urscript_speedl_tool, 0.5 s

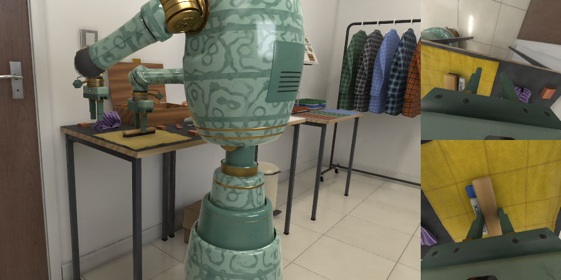R -274 261 1306, 0 100 -1, 75 0 -66, 31. L -440 214 1280, 0 100 0, -75 0 66, 40. Base. Camera 1094, 1 22 98, 100 -4 0

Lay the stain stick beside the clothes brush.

speedl(in_tool([-0.001, -0.002, 0.004, 0.00, 0.00, 0.00]), a=5) # right
rq_move(147) # right
speedl(in_tool([0.000, 0.000, 0.000, 0.00, 0.00, 0.00]), a=5) # left
rq_move(162) # left
set_base([0.000, 0.000, 0.000])
